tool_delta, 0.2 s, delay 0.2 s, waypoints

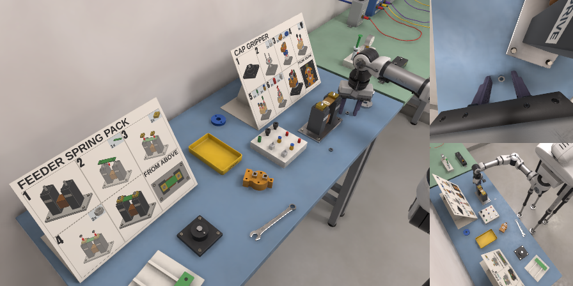R 510 844 1052, 0 100 0, -98 -1 21, 42. Base. Camera 1736, 0 69 72, 100 0 0

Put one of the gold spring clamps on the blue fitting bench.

R501501451500500500500 B500500500
